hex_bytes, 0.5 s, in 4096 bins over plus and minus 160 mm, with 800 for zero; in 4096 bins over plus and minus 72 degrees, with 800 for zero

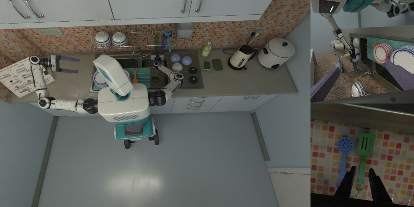R -1 1208 1158, -3 8 100, -100 0 -3, 36. L -629 952 721, 85 50 18, -49 86 -11, 128. Base. Camera 1350, -2 92 39, 100 2 0

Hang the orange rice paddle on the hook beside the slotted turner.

8E48DB2A2808A87808B73800800800800800800000800800800
